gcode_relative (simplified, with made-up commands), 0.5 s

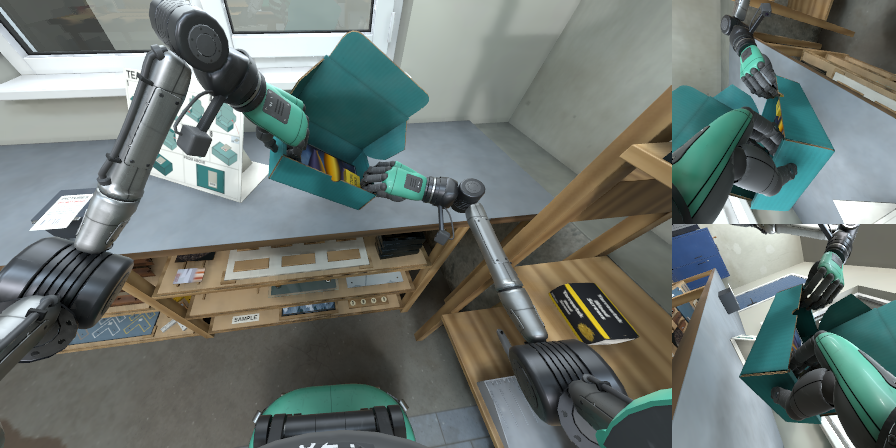R 580 -113 878, 56 61 -56, -13 73 67, 4, tips 15 35 123, 20 53 126, 5 55 126, -12 57 120, -27 55 109. L 556 75 1012, 59 23 -77, 5 95 32, 5, tips 15 -34 124, 21 -55 123, 5 -54 126, -12 -55 121, -27 -55 109. Base. Head -4 40. Camera 155 -5 1256, 64 -5 -77, -6 -100 1

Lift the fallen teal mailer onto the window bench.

T1 G91 G1 X-7.6 Y-5.4 Z14.0 A-14.9 B6.7 C0.6 S0.0
T2 G91 G1 X0.7 Y19.9 Z-39.0 A-15.3 B6.8 C0.3 S0.4
